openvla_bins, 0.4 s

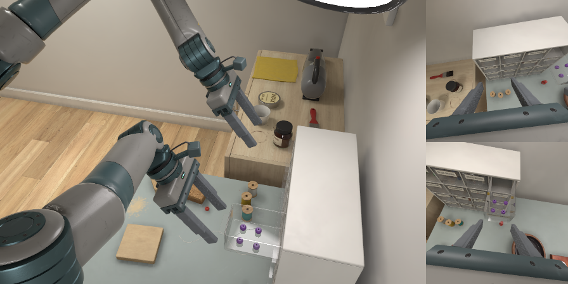R 5 180 820, 56 69 45, -24 66 -71, 80. L 108 -29 962, 56 69 45, -24 66 -71, 80. Camera 726, -1 -73 -68

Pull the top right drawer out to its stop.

98 91 104 128 128 128 160 128 128 128 128 128 128 160
